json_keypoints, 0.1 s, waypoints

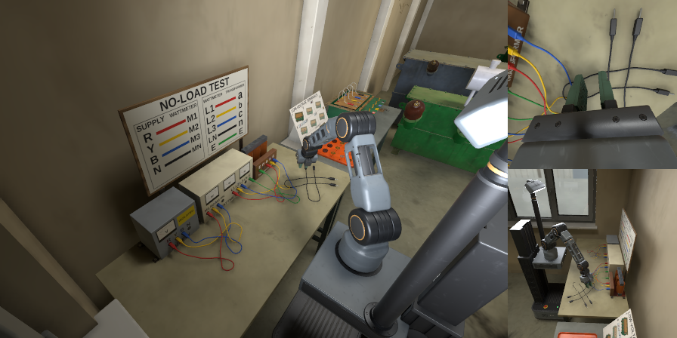R 473 -364 97, 26 -27 -93, -74 -67 -1, 22. Base. Camera 67 616 872, 47 -63 -62, -79 -61 2
{"arm": {"points": [442.0, -331.1, 208.3, 488.6, -349.7, 97.3, 457.8, -377.9, 96.9]}, "base": [0.0, 0.0, 0.000]}

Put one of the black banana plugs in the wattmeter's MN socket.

{"arm": {"points": [425.4, -423.0, 193.4, 468.0, -449.9, 82.5, 433.0, -472.7, 82.4]}, "base": [0.0, 0.0, -0.001]}
